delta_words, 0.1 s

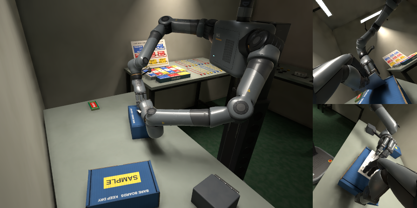R -71 525 1045, 4 99 15, 22 14 -96, 66, tips 17 5 124, 27 88 125, 6 88 124, -16 88 121. L -43 502 912, -21 55 81, 25 83 -49, 0, tips 17 -40 123, 24 -51 124, 6 -53 123, -12 -46 120. Base. Camera 644, 1 46 89, 100 -3 0

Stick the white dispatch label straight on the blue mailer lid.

R right 6 down 17 near 10 tipaway 0t500500500i500500500m500500500r500500500 L right 3 down 14 near 5 tipnear 3 cw 1 tipright 1 open 1t504486495i499512495m500506497r500500500 B500500500
